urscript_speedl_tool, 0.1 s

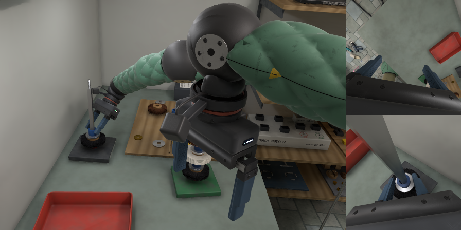R -282 668 1077, -46 71 -53, -76 0 65, 46. L 66 302 349, 0 100 0, -61 0 79, 110. Base. Camera 777, 3 48 88, 100 -6 0

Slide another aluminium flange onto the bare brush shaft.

speedl(in_tool([-0.004, -0.005, -0.047, 0.00, 0.00, 0.00]), a=5) # right
rq_move(149) # right
speedl(in_tool([0.000, 0.000, 0.000, 0.00, 0.00, 0.00]), a=5) # left
rq_move(0) # left
set_base([0.000, 0.000, 0.00])
